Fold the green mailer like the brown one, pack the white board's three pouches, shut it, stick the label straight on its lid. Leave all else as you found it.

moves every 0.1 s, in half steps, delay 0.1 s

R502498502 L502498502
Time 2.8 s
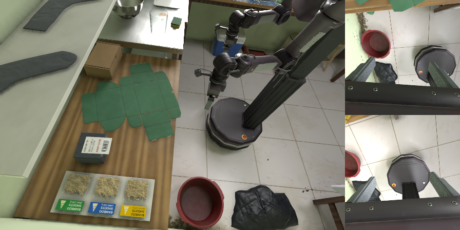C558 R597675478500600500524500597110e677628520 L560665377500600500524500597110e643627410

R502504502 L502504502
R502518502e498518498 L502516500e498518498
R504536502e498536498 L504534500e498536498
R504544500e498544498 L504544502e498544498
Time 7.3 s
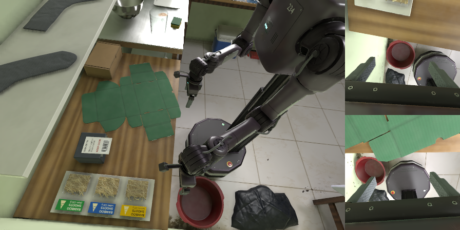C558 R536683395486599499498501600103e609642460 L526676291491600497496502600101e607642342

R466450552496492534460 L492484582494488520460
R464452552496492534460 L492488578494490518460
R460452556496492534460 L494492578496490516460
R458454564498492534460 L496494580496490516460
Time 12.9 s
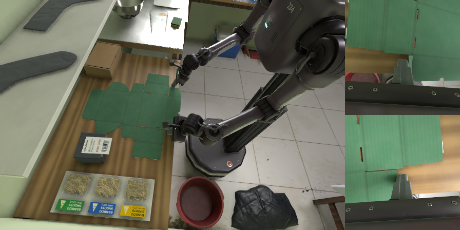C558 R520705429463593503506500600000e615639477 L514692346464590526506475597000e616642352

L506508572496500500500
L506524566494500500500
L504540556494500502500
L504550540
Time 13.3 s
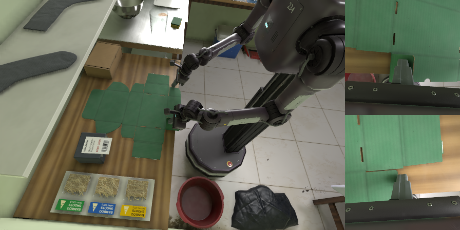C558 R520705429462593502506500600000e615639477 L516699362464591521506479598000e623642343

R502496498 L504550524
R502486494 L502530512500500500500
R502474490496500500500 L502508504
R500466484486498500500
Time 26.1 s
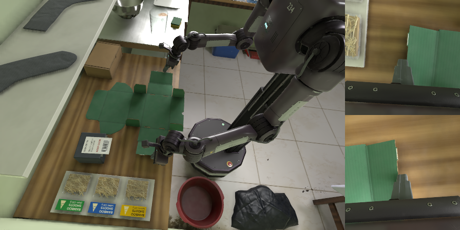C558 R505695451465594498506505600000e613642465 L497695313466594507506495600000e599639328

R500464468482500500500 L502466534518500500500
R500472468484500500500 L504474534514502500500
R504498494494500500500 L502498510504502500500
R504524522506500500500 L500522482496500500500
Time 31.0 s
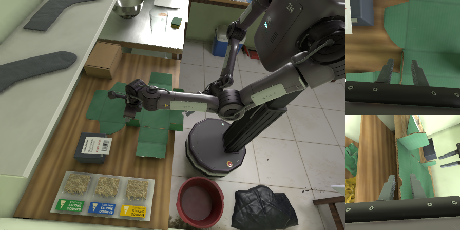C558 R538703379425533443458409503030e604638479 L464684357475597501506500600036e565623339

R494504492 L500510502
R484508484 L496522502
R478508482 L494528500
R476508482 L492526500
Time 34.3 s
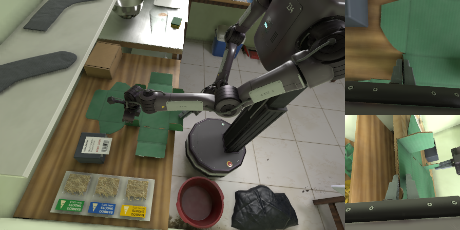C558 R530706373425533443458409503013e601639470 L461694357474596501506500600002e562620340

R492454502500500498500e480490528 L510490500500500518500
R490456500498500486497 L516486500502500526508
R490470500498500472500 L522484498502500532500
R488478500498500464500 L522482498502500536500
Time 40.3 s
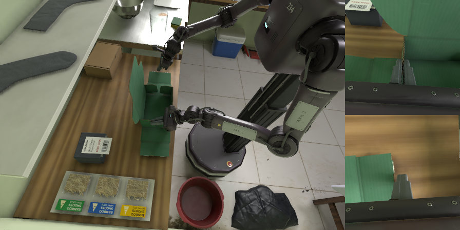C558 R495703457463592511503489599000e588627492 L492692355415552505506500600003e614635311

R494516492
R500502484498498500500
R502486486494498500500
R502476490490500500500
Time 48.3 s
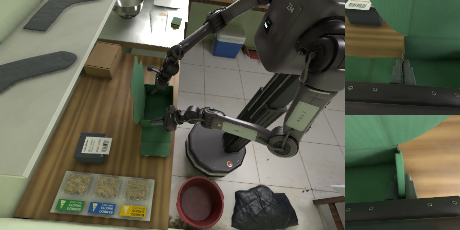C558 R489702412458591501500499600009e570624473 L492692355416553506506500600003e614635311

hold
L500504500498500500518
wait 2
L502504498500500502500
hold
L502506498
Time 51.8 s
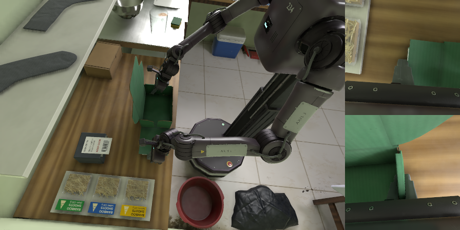C558 R489702412458591501501499600008e570624472 L492700314462593500500501600000e596628304

L502462520534500500500
L502466522536500500500
L502466528536500500500
L502462536534500500500
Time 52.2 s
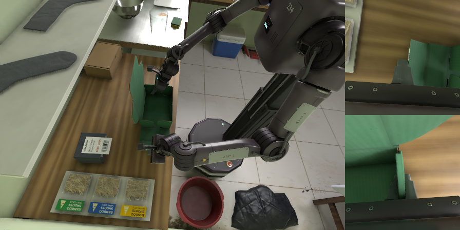C558 R489702412458591501501500600008e570624473 L492691318463589526500472596000e594628306

L502460544530500502500
L500466550
L500470552498500500500
L502474550490500500500
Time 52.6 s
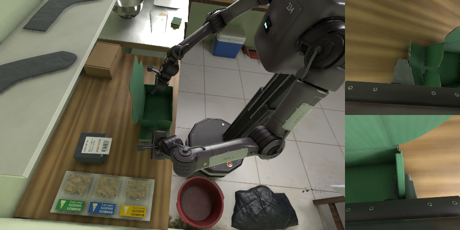C558 R489702412458591501501499600008e570624473 L492685327462585537500460591000e593630308

L502474550486500500500
L502476550484500500500
L500476548482500500500
L502478548480500500500
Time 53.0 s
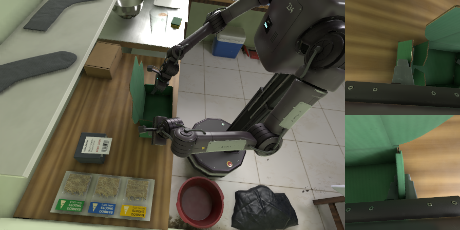C558 R489702412458591501501499600008e570624472 L492679338462589526500472596000e592631312

L502480550478500500500
L500482550476500500500
L500484550476500500500
L502488550476500500500
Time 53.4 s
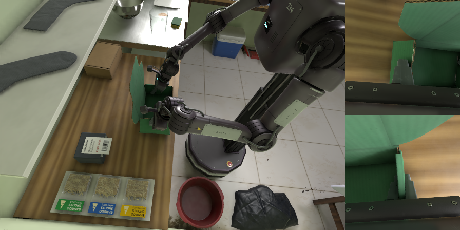C558 R489702412458591502501499600008e570624472 L492676348462592512500487599000e588632316

L502492548478500500540
L502498530486500500540
L502504510494500500540
L502504500500500500540
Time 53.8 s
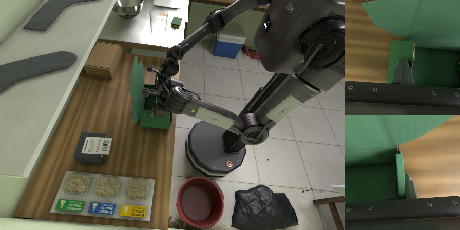C558 R489702412458591501501499600008e570624472 L492675356462593500500501600007e585632320

L502502498500500500540
L502500500500500500540
L502502502500500500539
L502516510
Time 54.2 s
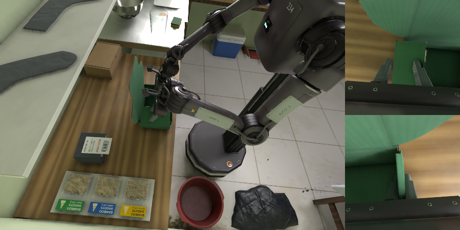C558 R489702412458591502502499600008e570624472 L492675355463593500500500600058e585632320

L502530518
L502538518
L502540512
L502542504
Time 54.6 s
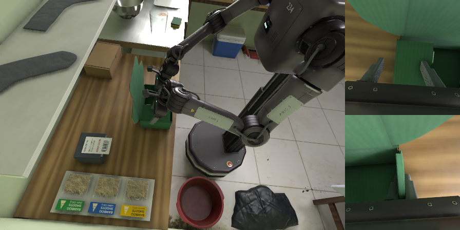C558 R489702412458591501501499600008e570624472 L492682359463593500500500600075e586631317

L502540498
L504540492
L504540488
L500540486500502502500
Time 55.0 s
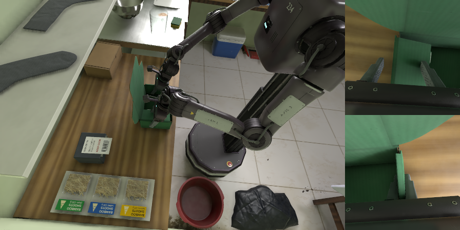C558 R489702412458591501501499600008e570624472 L492692357462593500500500600075e587630314

L492538488500502504500
L484536492498500506500
L480534496498500508500
L488520498
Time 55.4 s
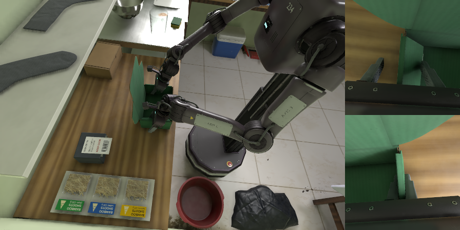C558 R489702412458591501501499600008e570624472 L489700356459591500501500600075e585629312

hold
hold
L502498500500498502494
hold
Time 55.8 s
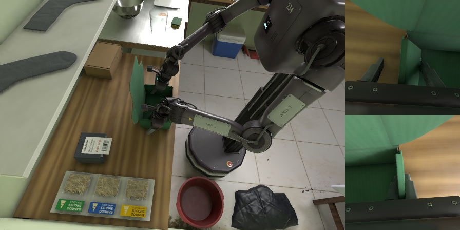C558 R489702412458591501501499600008e570624472 L488702355458591500501500600075e585628312

L502498502500500500494
hold
L500498500500500500494
hold
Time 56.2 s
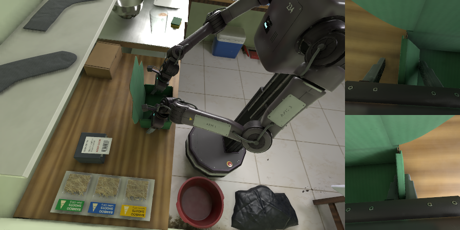C558 R489702412458591501501499600008e570624472 L488702355458591501501500600064e585628312

L502496500498500500494
hold
L502498500500500500494
Le492496498
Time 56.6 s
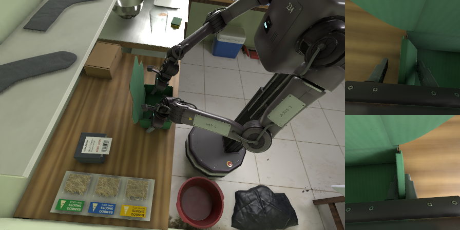C558 R489702412458591501501500600008e570624472 L488702355458591500501500600053e585628312

L502498500500500500494
hold
L502498500500500500494
hold
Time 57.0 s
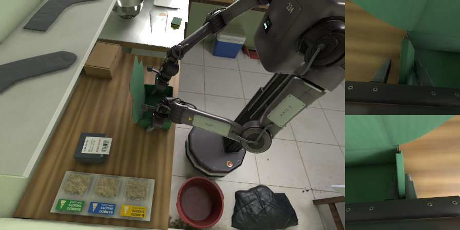C558 R489702412458591501501500600008e570624473 L488702355458591501501500600041e585628312

L502498500498500502494
hold
L504498500500500500494
hold
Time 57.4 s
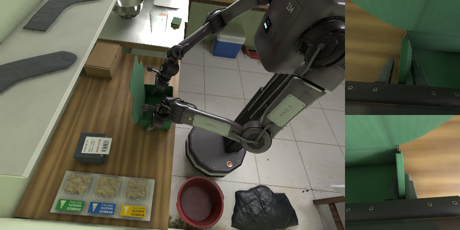C558 R489702412458591500501500600008e570624473 L488702355458591500501500600030e585628311

L502498500500500500494
hold
L502498500498498500494
hold
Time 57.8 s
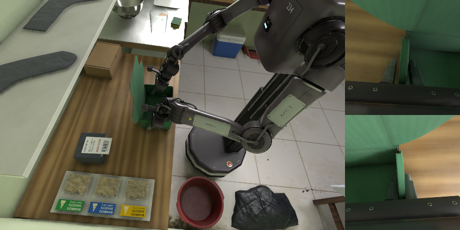C558 R489702411458591500501500600008e570624473 L488702356458591500500500600019e585628312

L502498496500500500494
hold
L502498498498500500495
L502498498
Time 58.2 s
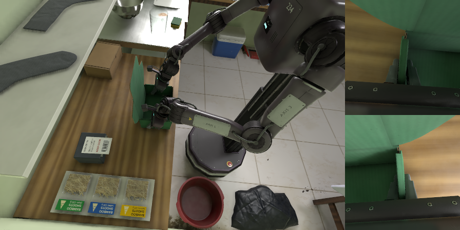C558 R489702411458591500501500600008e570624473 L488702356458591501501499600014e585628312

L502498498498500500495
hold
L502498500498500502497
hold
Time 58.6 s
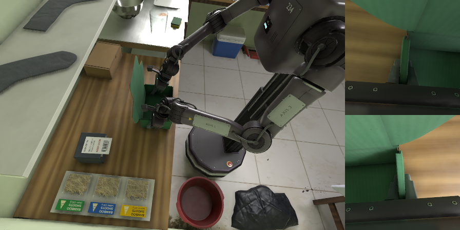C558 R489702412458591501501500600008e570624473 L488702355458591500501500600009e585628311

L502498500500500500497
hold
hold
hold
B506499500
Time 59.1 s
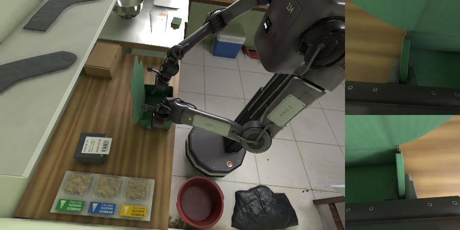C558 R489702412458591501501500600008e570624473 L488702355458591500501500600009e585628311

B515498500
B526496500
L494502502 B534495500
B540494501
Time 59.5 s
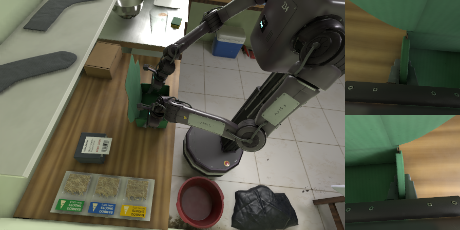C558 R479701413458591501501500600008e560624474 L478702357458591500501500600009e574628313

B542494501
B540494501
B536495500
B530496500
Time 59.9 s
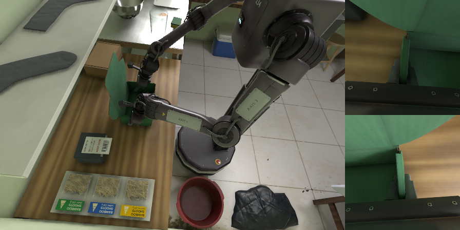C558 R461702416458591500501500600008e542624477 L460702359458591500501500600009e557628316

B521497500
B510498500
hold
hold
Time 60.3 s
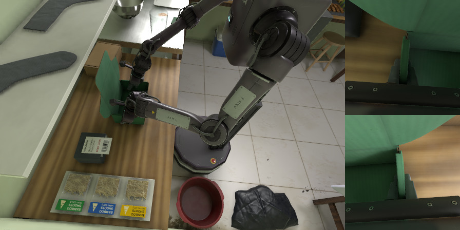C558 R456702417458591500501500600008e537624478 L455702360458591500501500600009e552628316

hold
hold
hold
hold
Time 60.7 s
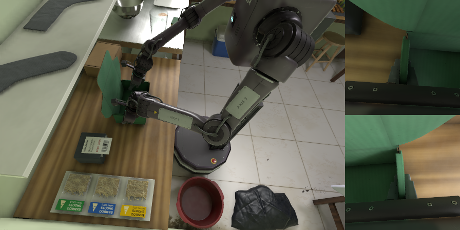C558 R456702416458591500501500600008e537624477 L455702360458591500501500600009e552628317

hold
hold
hold
R502498506 L502498506
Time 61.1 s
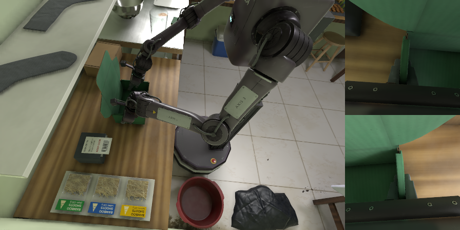C558 R456702416458591500501500600008e537624478 L455702360458591500501500600009e552628316

R500498530 L500498530
R500498556 L500498556
R502498570 L502498570
R502498568 L502498566498500500500
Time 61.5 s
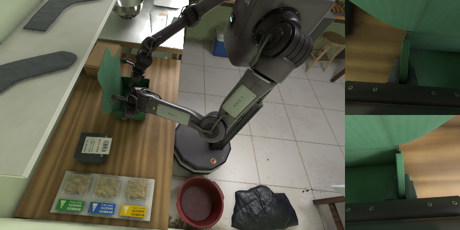C558 R456702426458591500501500600008e539624485 L455702370458591500501500600009e549629322

R502500544508500500500 L502498538492500500500
R500500518518500500500 L502500508484500500500
R498502508524502500500 L500502492478500500500
R498502508528502502508 L500502490474500500508
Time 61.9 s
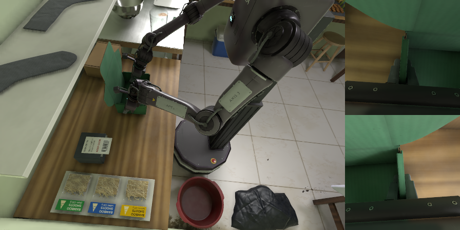C558 R455702432458591504500496600010e539623487 L455702375458591496502505600010e547629325

R502508508 L504506492
R504514508520504500508 L506512494480496500508
R504520508 L506518496482496500500
R504526508512502500508 L504524496486498500508
